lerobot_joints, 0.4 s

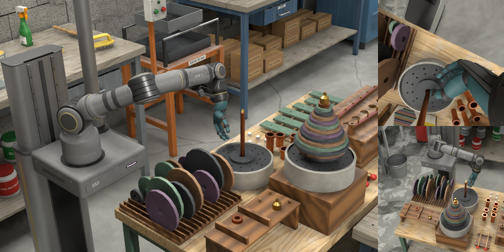R joints -23 63 70 78 -80 89 -62, 379 379 131, 80 -34 -50, -46 21 -87, 30, tips 13 18 104, 18 61 105, 4 61 105. Torso joints 580. Base. Camera 1501 -949 1089, -62 63 -47, 73 68 -4
{"j1.pos": -22.6, "j2.pos": 62.9, "j3.pos": 70.4, "j4.pos": 77.5, "j5.pos": -79.5, "j6.pos": 88.7, "j7.pos": -61.8, "grip.pos": 38, "thumb_x.pos": 12.7, "thumb_y.pos": 18.1, "thumb_z.pos": 104.1, "index_x.pos": 17.8, "index_y.pos": 60.8, "index_z.pos": 105.2, "middle_x.pos": 3.6, "middle_y.pos": 61.0, "middle_z.pos": 105.0, "t1.pos": 579.7, "forward.pos": 0.0, "left.pos": 0.0, "turn_left.pos": 0.0}

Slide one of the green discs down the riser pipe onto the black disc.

{"j1.pos": -4.9, "j2.pos": 63.0, "j3.pos": 81.2, "j4.pos": 82.3, "j5.pos": -64.4, "j6.pos": 87.6, "j7.pos": -50.2, "grip.pos": 38, "thumb_x.pos": 12.9, "thumb_y.pos": 18.0, "thumb_z.pos": 104.1, "index_x.pos": 17.9, "index_y.pos": 60.5, "index_z.pos": 105.2, "middle_x.pos": 3.7, "middle_y.pos": 62.1, "middle_z.pos": 104.7, "t1.pos": 578.7, "forward.pos": 0.1, "left.pos": -0.1, "turn_left.pos": 0.0}
